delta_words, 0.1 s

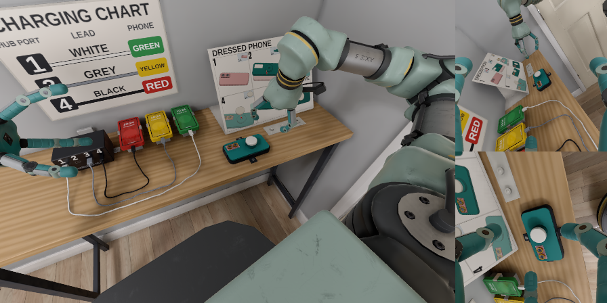R 134 376 467, -3 95 32, -44 27 -85, 80, tips 0 -48 147, 42 24 147, -42 24 146. L -292 264 271, 92 19 34, 32 13 -94, 142, tips 0 82 147, 71 -41 147, -71 -41 147. Camera 544, 0 75 66, 100 0 0

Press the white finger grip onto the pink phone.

done
